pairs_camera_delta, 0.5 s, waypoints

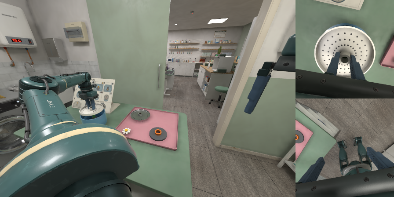R 241 37 152, 0 91 42, 59 34 -74, 110. L -390 62 683, -1 91 41, 95 13 -28, 27. Base. Head 54 24. Camera 473, 0 -91 -41

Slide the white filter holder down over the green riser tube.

R: position x=+0 y=+0 z=+0 | L: position x=+1 y=+26 z=+11 grip=-6 | base forward=+0 left=+0 turn_left=+0.0
